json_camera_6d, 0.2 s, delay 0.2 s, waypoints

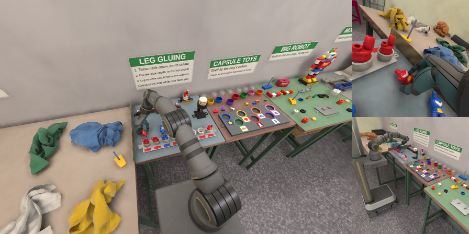R -187 88 764, 16 81 56, -82 43 -38, 20, tips 12 17 104, 12 63 105, 5 36 62. Base. Head -15 48. Camera 1443, 0 -67 -74
{"arm": {"position": [-0.187, 0.088, 0.764], "rotation": [0.549, 0.400, -0.734, -0.821, 0.425, -0.382], "gripper": 0.020, "thumb": [0.012, 0.017, 0.104], "index": [0.012, 0.063, 0.105], "middle": [0.005, 0.036, 0.062]}, "base": [0.000, 0.000, 0.000], "head": [-0.264, 0.839]}

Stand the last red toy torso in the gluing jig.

{"arm": {"position": [-0.187, 0.087, 0.764], "rotation": [0.558, 0.402, -0.726, -0.815, 0.428, -0.389], "gripper": 0.011, "thumb": [0.012, 0.024, 0.105], "index": [0.012, 0.056, 0.105], "middle": [0.005, 0.036, 0.062]}, "base": [0.000, 0.000, 0.000], "head": [-0.254, 0.829]}
